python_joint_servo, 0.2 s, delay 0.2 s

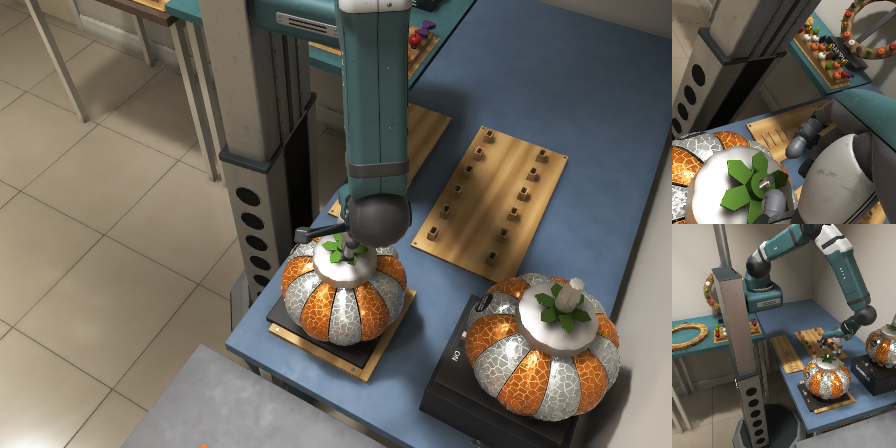R joints 62 55 95 69 -171, 226 -354 234, -10 -2 -100, -36 93 2, 20, tips 17 22 106, 17 71 107, 7 44 74. Torso joints 935. Base. Camera 419 -863 978, -23 56 -79, 92 38 0
arm.servo_j([1.079, 0.959, 1.652, 1.199, -2.986])
arm.gripper.move(0.020)
arm.move_thumb(0.017, 0.022, 0.106)
arm.move_index(0.017, 0.071, 0.107)
arm.move_middle(0.007, 0.044, 0.074)
torso.move(0.935)
base.move(0.000, 0.000, 0.000)

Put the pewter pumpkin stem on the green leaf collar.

arm.servo_j([1.077, 0.953, 1.655, 1.205, -2.984])
arm.gripper.move(0.021)
arm.move_thumb(0.017, 0.022, 0.108)
arm.move_index(0.016, 0.072, 0.110)
